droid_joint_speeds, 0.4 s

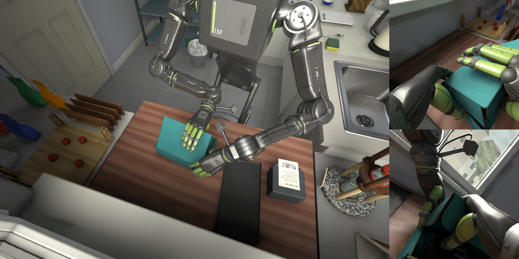R joints 40 11 -89 100 -38 -84 88, 468 63 119, 65 5 -76, 76 6 65, 96, tips 16 -9 123, 21 106 124, 5 106 126, -13 107 122, -28 103 103. L joints 39 38 -51 88 72 -54 22, 491 106 75, -31 -45 -84, -92 35 16, 96, tips 15 9 123, 21 -106 124, 4 -106 125, -12 -107 122, -28 -104 102. Torso joints 459. Base. Camera 782 245 770, -48 -29 -83, -50 86 -1

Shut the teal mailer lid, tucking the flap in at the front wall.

[-0.04, -0.03, -0.16, -0.30, -0.66, 0.03, 0.38, 0.00, 0.000, 0.000, 0.000, 0.000, 0.000, 0.000, 0.000, 0.000, 0.000, 0.000, 0.000, 0.000, 0.000, 0.002, -0.001, 0.00, 0.00, 0.00, 0.00, 0.00, 0.00, 0.00, 0.12, 0.000, 0.000, 0.000, -0.003, -0.001, -0.002, 0.000, 0.000, 0.000, 0.000, 0.000, 0.000, 0.000, 0.000, 0.000, 0.000, 0.000, 0.000, 0.000]
